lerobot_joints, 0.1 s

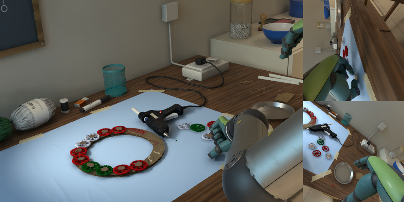R joints 48 37 -48 105 35 -81 42, 589 -170 209, 0 0 -100, 99 11 0, 96, tips 15 -12 123, 21 106 124, 4 106 125, -13 107 122, -28 104 102. L joints 34 25 -62 80 -2 -37 -2, 632 110 3, 60 36 -72, -53 85 0, 4, tips 17 -32 107, 18 -59 108, 7 -43 71, -10 -41 63, -21 -40 57. Camera -120 739 580, 79 -47 -40, -54 -84 -6
{"right_j1.pos": 47.6, "right_j2.pos": 37.5, "right_j3.pos": -47.8, "right_j4.pos": 105.0, "right_j5.pos": 35.4, "right_j6.pos": -81.3, "right_j7.pos": 41.6, "right_grip.pos": 100, "right_thumb_x.pos": 14.9, "right_thumb_y.pos": -12.0, "right_thumb_z.pos": 123.1, "right_index_x.pos": 21.1, "right_index_y.pos": 105.6, "right_index_z.pos": 124.2, "right_middle_x.pos": 3.9, "right_middle_y.pos": 106.3, "right_middle_z.pos": 125.3, "right_ring_x.pos": -12.6, "right_ring_y.pos": 106.7, "right_ring_z.pos": 121.6, "right_little_x.pos": -28.2, "right_little_y.pos": 104.3, "right_little_z.pos": 102.2, "left_j1.pos": 33.9, "left_j2.pos": 25.0, "left_j3.pos": -62.0, "left_j4.pos": 79.8, "left_j5.pos": -2.3, "left_j6.pos": -37.1, "left_j7.pos": -1.5, "left_grip.pos": 4, "left_thumb_x.pos": 17.1, "left_thumb_y.pos": -32.2, "left_thumb_z.pos": 106.8, "left_index_x.pos": 18.1, "left_index_y.pos": -59.3, "left_index_z.pos": 108.2, "left_middle_x.pos": 6.8, "left_middle_y.pos": -43.4, "left_middle_z.pos": 70.8, "left_ring_x.pos": -9.7, "left_ring_y.pos": -40.8, "left_ring_z.pos": 62.6, "left_little_x.pos": -21.3, "left_little_y.pos": -40.0, "left_little_z.pos": 56.6}

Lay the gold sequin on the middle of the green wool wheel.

{"right_j1.pos": 47.6, "right_j2.pos": 37.5, "right_j3.pos": -47.8, "right_j4.pos": 105.0, "right_j5.pos": 35.4, "right_j6.pos": -81.2, "right_j7.pos": 41.6, "right_grip.pos": 100, "right_thumb_x.pos": 14.9, "right_thumb_y.pos": -12.0, "right_thumb_z.pos": 123.1, "right_index_x.pos": 21.1, "right_index_y.pos": 105.6, "right_index_z.pos": 124.2, "right_middle_x.pos": 3.9, "right_middle_y.pos": 106.3, "right_middle_z.pos": 125.3, "right_ring_x.pos": -12.6, "right_ring_y.pos": 106.7, "right_ring_z.pos": 121.6, "right_little_x.pos": -28.2, "right_little_y.pos": 104.3, "right_little_z.pos": 102.2, "left_j1.pos": 34.3, "left_j2.pos": 25.5, "left_j3.pos": -62.0, "left_j4.pos": 81.1, "left_j5.pos": -1.6, "left_j6.pos": -38.1, "left_j7.pos": -1.9, "left_grip.pos": 1, "left_thumb_x.pos": 17.3, "left_thumb_y.pos": -33.5, "left_thumb_z.pos": 106.2, "left_index_x.pos": 18.2, "left_index_y.pos": -56.4, "left_index_z.pos": 106.8, "left_middle_x.pos": 6.7, "left_middle_y.pos": -43.3, "left_middle_z.pos": 71.3, "left_ring_x.pos": -9.7, "left_ring_y.pos": -41.1, "left_ring_z.pos": 62.5, "left_little_x.pos": -21.1, "left_little_y.pos": -40.0, "left_little_z.pos": 56.4}
